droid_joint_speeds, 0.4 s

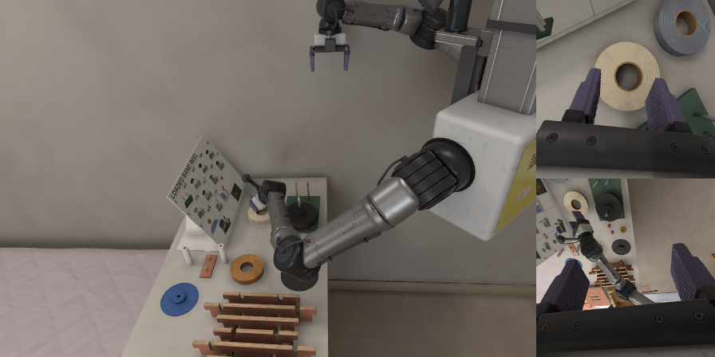R joints 114 7 -85 66 -68 103 -75, 546 29 574, 0 7 -100, -66 -75 -5, 94. L joints 33 38 -42 86 25 -52 -135, 644 312 103, 69 -2 -72, 10 -99 12, 53. Torso joints 453. Base. Camera -307 816 987, 70 -41 -59, -57 -81 -12

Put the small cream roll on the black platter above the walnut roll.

[0.00, 0.00, 0.00, 0.00, 0.00, 0.00, 0.00, 0.00, 0.01, -0.01, 0.00, -0.23, 0.08, 0.21, -0.06, 0.44, 0.000, 0.000, 0.000, 0.000]
